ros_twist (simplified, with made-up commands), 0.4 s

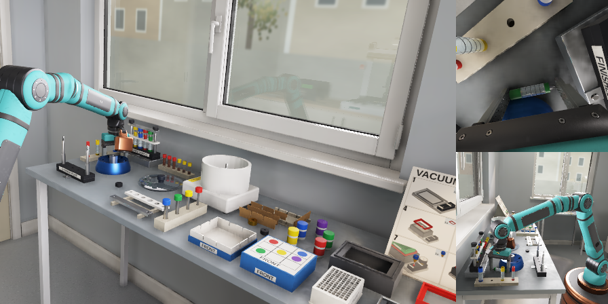R 879 168 15, 0 0 -100, 87 -49 0, 84. Camera -383 -913 533, 89 38 -26, 41 -90 10

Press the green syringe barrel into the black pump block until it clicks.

twist: {linear: {x: 0.002, y: -0.001, z: 0.018}, angular: {x: 0.00, y: 0.00, z: 0.00}}
gripper: {position: 0.069}
